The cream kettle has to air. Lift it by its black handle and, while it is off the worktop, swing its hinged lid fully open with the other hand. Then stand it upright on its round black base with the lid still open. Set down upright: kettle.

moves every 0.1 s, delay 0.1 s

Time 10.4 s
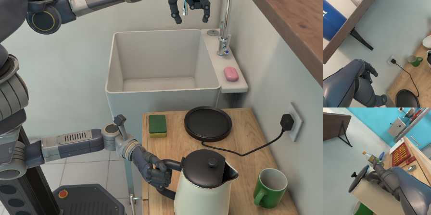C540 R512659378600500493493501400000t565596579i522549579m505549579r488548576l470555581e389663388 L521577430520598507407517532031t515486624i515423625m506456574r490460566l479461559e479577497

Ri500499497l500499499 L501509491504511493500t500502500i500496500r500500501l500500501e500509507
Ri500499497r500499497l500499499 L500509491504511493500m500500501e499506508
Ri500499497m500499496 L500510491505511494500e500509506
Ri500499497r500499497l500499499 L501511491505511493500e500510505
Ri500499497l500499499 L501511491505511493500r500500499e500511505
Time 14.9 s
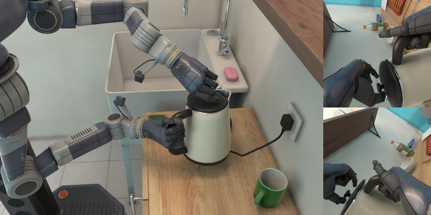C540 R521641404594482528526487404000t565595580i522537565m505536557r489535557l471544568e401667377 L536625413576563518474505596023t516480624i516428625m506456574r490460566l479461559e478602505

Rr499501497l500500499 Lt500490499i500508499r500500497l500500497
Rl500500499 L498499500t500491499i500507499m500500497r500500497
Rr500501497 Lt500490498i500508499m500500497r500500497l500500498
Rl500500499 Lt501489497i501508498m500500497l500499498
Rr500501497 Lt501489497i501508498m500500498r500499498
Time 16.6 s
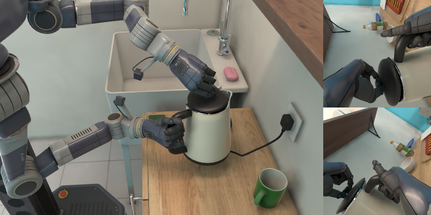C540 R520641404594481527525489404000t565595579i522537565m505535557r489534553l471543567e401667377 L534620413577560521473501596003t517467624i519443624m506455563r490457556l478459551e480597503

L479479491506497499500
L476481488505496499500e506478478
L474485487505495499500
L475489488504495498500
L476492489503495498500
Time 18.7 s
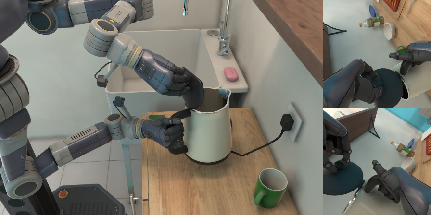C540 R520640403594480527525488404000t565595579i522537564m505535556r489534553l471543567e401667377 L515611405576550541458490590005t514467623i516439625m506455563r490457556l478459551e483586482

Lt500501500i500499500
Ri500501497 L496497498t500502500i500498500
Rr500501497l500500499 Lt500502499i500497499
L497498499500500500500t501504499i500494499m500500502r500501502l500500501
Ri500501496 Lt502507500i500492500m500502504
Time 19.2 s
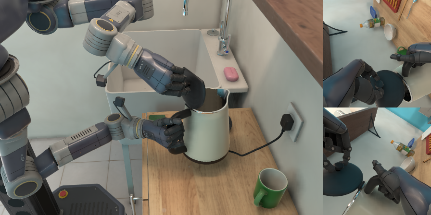C540 R520641404594481528526488404000t565595579i522536564m505535556r489534553l471543567e401667377 L514610404576551540459491591012t513473623i516435625m506455563r490458556l478459551e483586481

Rl500500499 Lt502507501m500502507r500502506l501502505
Lt501504501m500501507r500501504l501501503
Ri500501496 Li499499500m500500506
Rl500500499 L494497499t500506500i500493500m500499504r500500502l500500502
L486491494i500493500e499491490
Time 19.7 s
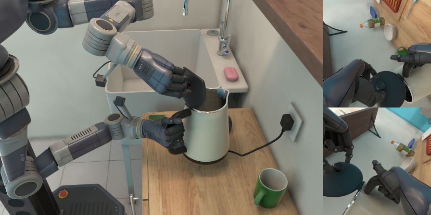C540 R520641404594481528526487404000t565595579i522536564m505535556r489534552l471543566e401667377 L514610404576551540458490590022t515480624i515428625m506457572r490459562l478460555e483586481

R499497504501499499500 L477486493500502500500i500495500r500500502
R500496513501497499500 L470483498500504500500r500500502l501500502
R502495524501496500500l500500499 L465484508500508500500r500500502
R505495533501495501500 L464486521500512500500r500500502
R507496540501495501500 L467489527500513500500l500501501
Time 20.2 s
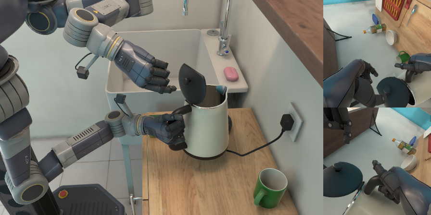C540 R521640411593482532530488405000t565595579i522536564m505535556r489534552l471542566e416668367 L500603404580551533467491594032t515485624i515421625m506456574r490460565l479460559e482582483

R508496543501495501500 L473492524500511500500
R508497543501497501500 L481494517500508500500e496499522
R508499542501498501500 L490497508
R509502541501500501500l500500499
R510508538501503502500
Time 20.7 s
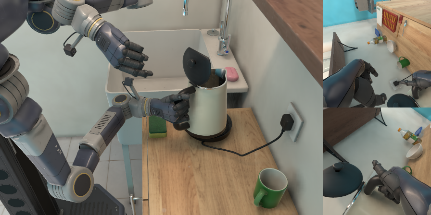C540 R527641434592485537536490407000t565595579i522536563m505535556r489534552l471542566e445660373 L490600413584551520482491598032t515485624i515421625m506456574r490460566l478461560e481582493

R508511532501505501500
R505512522501505501500
R502508512501504501500
Re506495508
R499498499
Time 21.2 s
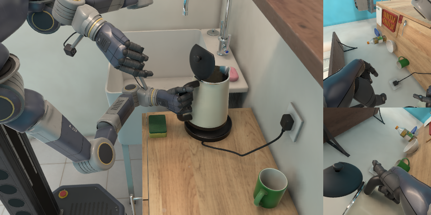C540 R531648447595488529528492404000t565595579i522536563m505535556r489534552l471542566e453655386 L491600413584551521481491598032t515485624i515421625m506456574r490460566l478461560e481582492

R499498499
hold
hold
hold
R498497499
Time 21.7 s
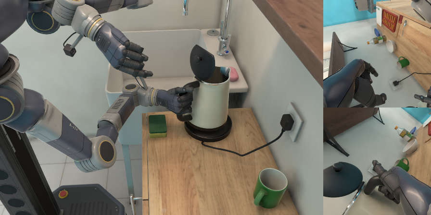C540 R531648446595488529529492405000t565595579i522536563m505535556r489534552l471542566e453655386 L491600412584551521481491598032t515485624i515421625m506456574r490460566l478461560e481582492

hold
R498496499
hold
hold
hold
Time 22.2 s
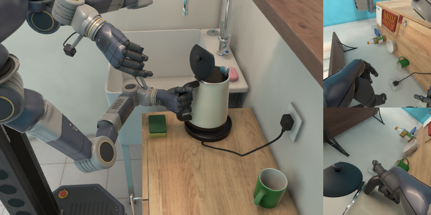C540 R531647446595488530529492405000t565595579i522536563m505535556r489534552l471542566e453655386 L491600412584551521481491598032t515485624i515421625m506456574r490460566l478461560e481582492

R500502496502500498500
R501507493502500496500
R501509494
R500507497501500498500
R499506499
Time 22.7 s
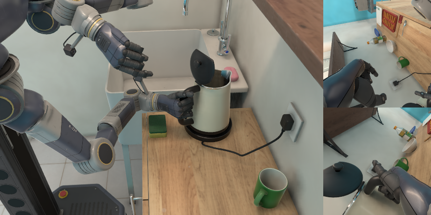C540 R532651444594485529528492404000t565595579i522536563m505535556r489534552l471542566e452656385 L491600412584551521481491598032t515485624i515421625m506456574r490460566l478461560e481582492

R499505499
R499502499
hold
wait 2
R499501500i500501501m500501502r500500503l500501501
Ri500509521m500506525r500505525l500507513
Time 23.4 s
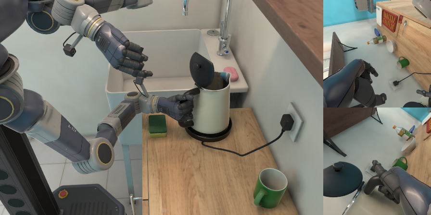C540 R532653444594485529528492404000t565595579i522536564m505535556r489534552l471542566e451656385 L490600412584551521481491598032t515485624i515421625m506456574r490460566l478461560e481582493

Ri500532537m500527547r499524545l498520522
Ri501542534m499545545r498541543l497524520
R499500499i501531517m500539525r498538526l498518511
R499500499500500500500i501513505m500521509r499520509l498509504
Ri501506502m500511504r500509503l499503501
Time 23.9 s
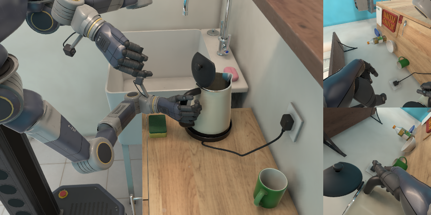C540 R532653444594484529528492404000t564596580i522574603m505574607r487569603l469565590e451656385 L490600412584551521481491598032t515485624i515421625m506456574r490460566l478461560e481582493

Rm500506502r500504501
R498499495i500503500
R498499486m500501500
R494498478500500501500e492508479
R489495474499501503500
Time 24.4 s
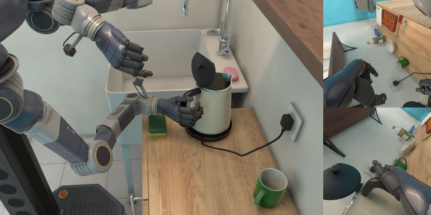C540 R531653440594485529528492404000t564596580i523580605m505584611r487578606l468568591e449658380 L490600413584551521481491598032t515485624i515421625m506456574r490460566l478461560e481582493

R481492474498501507500
R471488476496501511500
R464485477496501513500
R463484478495501514500e462511488
R467486480495502513500
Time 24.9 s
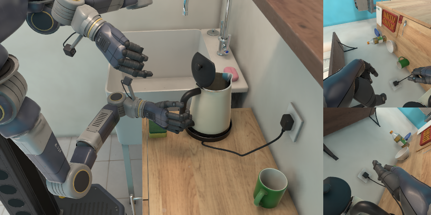C540 R517649427596505528529492405000t564596580i523580605m505584611r487578606l468568591e430666370 L490600412584551521481491598032t515485624i515421625m506456574r490460566l478461560e481582493

R474489484497502510500
R483493491498501506500
R493497496
R498499499
R499500500500500500500
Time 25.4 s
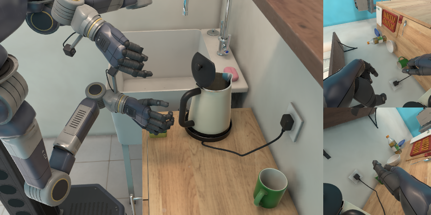C540 R507645421595519526528492404000t564596580i523580605m505584611r487578606l468568591e422667369 L490600412584551521481491598032t515485624i515421625m506456574r490460566l478461560e481582493

R499500500
hold
hold
hold
hold
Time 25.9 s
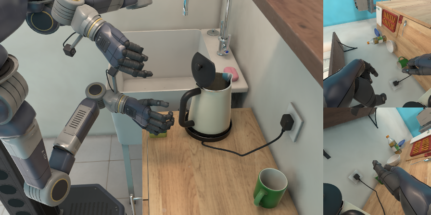C540 R508645421595519526528492404000t564596580i523580605m505584611r487578606l468568591e422667369 L490600412584551521481491598032t515485624i515421625m506456574r490460566l478461560e481582493

hold
hold
hold
hold
hold
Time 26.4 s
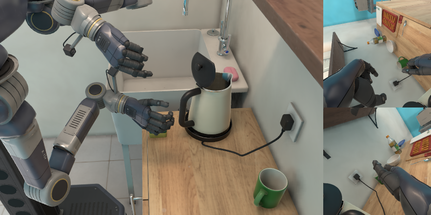C540 R508645421595519526528492404000t564596580i523580605m505584611r487578606l468568591e422667369 L490600412584551521481491598032t515485624i515421625m506456574r490460566l478461560e481582493

done
